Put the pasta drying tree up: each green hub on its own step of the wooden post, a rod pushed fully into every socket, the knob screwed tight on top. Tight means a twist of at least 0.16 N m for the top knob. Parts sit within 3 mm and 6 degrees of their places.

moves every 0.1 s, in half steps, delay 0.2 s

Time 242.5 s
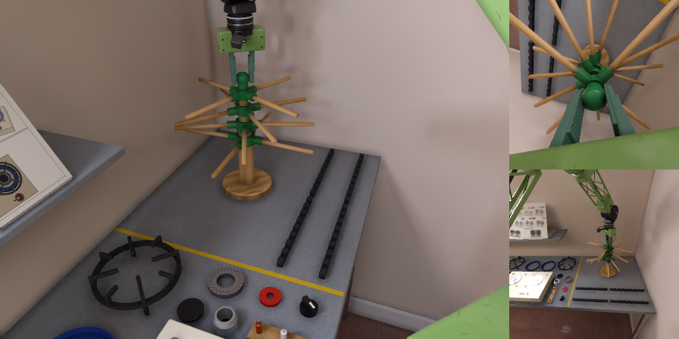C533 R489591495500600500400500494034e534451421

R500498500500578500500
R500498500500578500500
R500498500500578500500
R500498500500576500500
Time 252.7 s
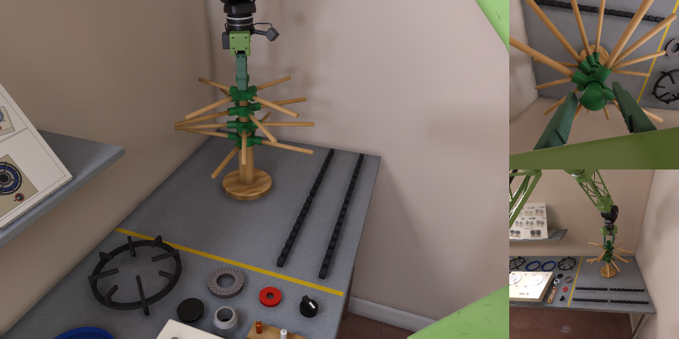C533 R489591495500600500499500400060e534450420

R515424476
R528430451
R541442429
R550452416
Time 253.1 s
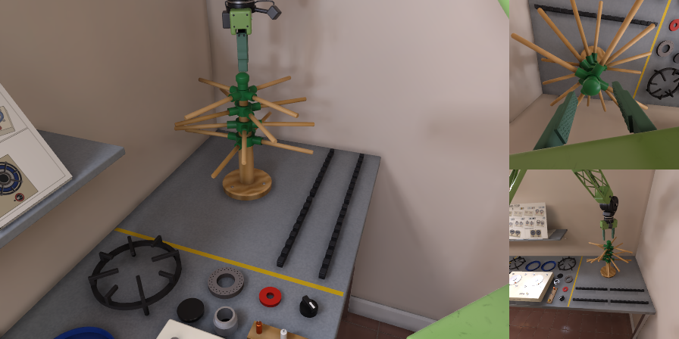C533 R492575491500600500499500400060e540439411

R554460411
R555464409
R552464414
R542472431
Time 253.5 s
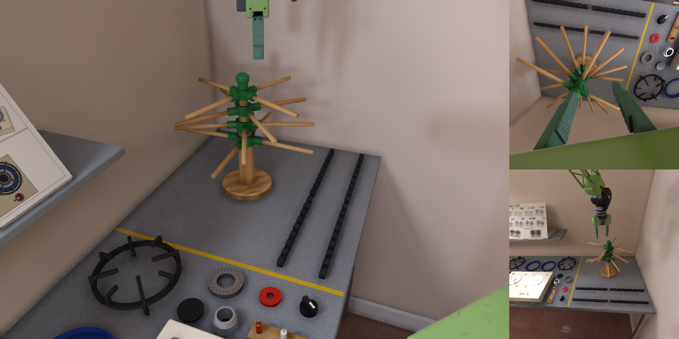C533 R503565472500600500499500400060e549424395

R526482453
R513492478
hold
R500500500
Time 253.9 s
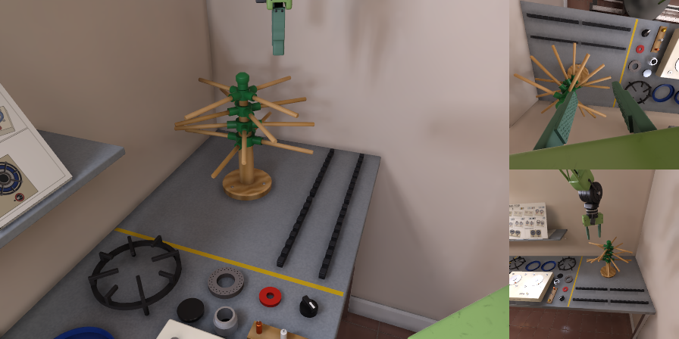C533 R511559459500600500499500400060e555417386

hold
hold
hold
hold
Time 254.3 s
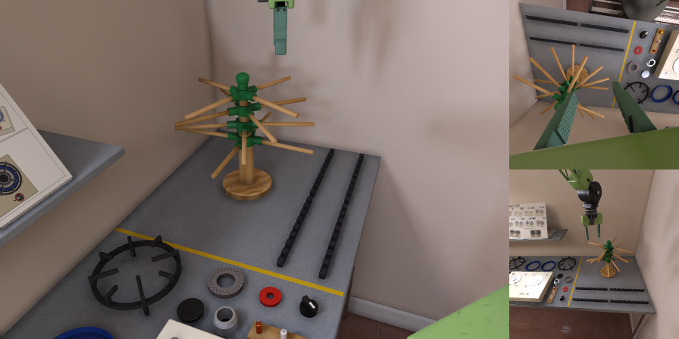C533 R511559458500600500499500400060e555417386

hold
hold
hold
hold
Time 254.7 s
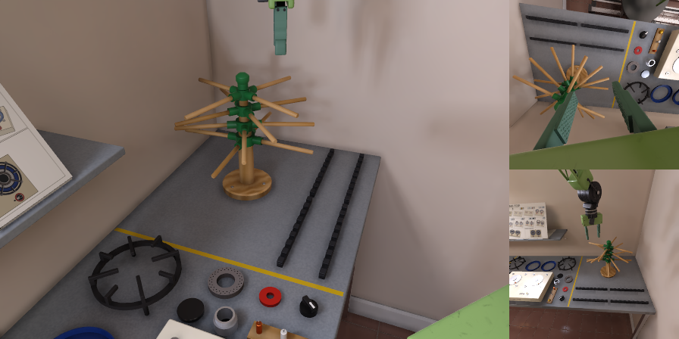C533 R511559459500600500499500400060e555417386

hold
hold
hold
hold
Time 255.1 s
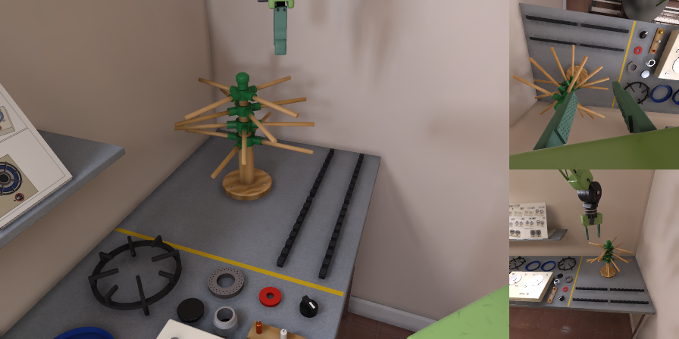C533 R511559459500600500499500400060e555417386

done
